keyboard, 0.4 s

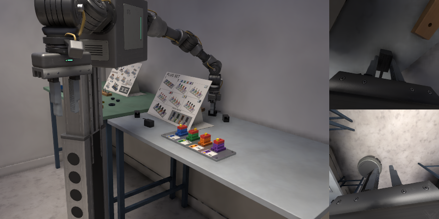R -211 161 591, 0 100 1, -65 0 -76, 28. L 321 474 1745, 0 100 1, 41 -1 91, 32. Base. Camera 503, 1 26 97, 100 -2 0

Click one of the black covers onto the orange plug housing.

L> d9 r37 s32 e7 x10
